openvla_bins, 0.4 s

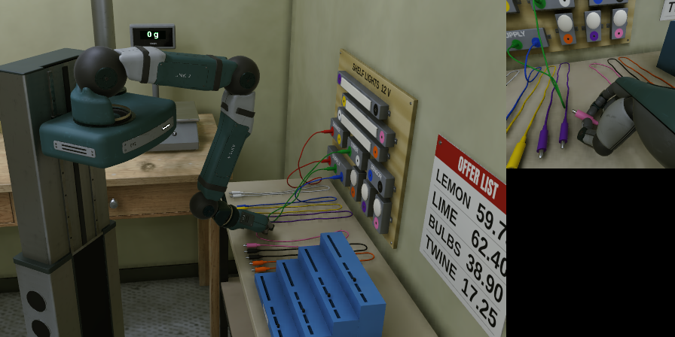R 21 178 1689, 20 37 91, 95 15 -27, 0, tips 19 34 107, 19 53 109, 6 45 63. Base. Camera 854, 2 -91 -41

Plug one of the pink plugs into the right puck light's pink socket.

162 104 95 146 153 174 0 126 120 134 126 134 135 128 129 126 128 128 128
